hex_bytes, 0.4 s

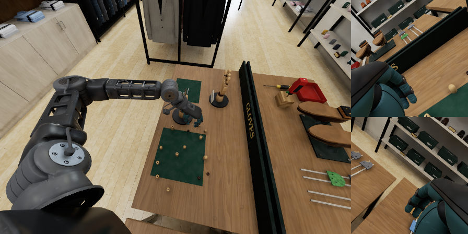R 484 398 -280, 0 100 1, 100 0 -6, 56, tips 15 11 124, 24 82 125, 6 82 125, -10 41 66. L 83 567 342, 4 100 -2, -98 4 20, 21, tips 15 -29 124, 24 -65 125, 6 -65 126, -10 -40 66. Base. Head 53 56. Camera 1521, 0 83 56, 100 0 0

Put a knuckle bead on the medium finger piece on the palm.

8008008008008008006B7800800800800800800800800800800800800BC765DA6D7E87EA8CFC69800800800800800800800800800800800800800800800800800
